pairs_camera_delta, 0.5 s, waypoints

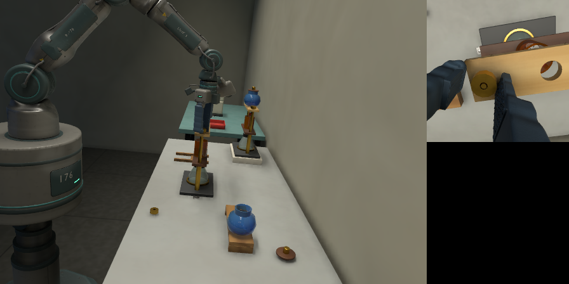R -34 -51 1196, -10 95 28, 43 -21 88, 38. Base. Camera 557, 10 -95 -29

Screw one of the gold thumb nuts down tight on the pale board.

position x=-12 y=-1 z=+0 rotation rx=+4.7 ry=-43.3 rz=-12.5 | base forward=+0 left=+0 turn_left=+0.0
